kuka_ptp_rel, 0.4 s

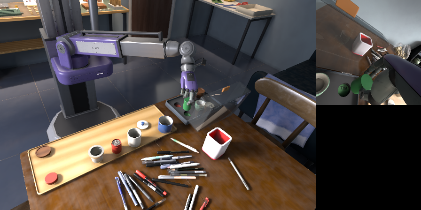R joints -34 102 214 -31 -82 56, 722 347 124, 0 -1 -100, 92 -40 0, 34, tips 15 23 122, 24 71 123, 5 72 123, -8 29 64, -17 31 56. Torso joints 429. Base. Camera 1216 -217 682, -61 47 -64, 54 84 10

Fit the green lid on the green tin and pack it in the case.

PTP_REL {A1 -1.06, A2 -2.57, A3 0.7, A4 -0.09, A5 2.26, A6 1.79}
GRIP(19.1)
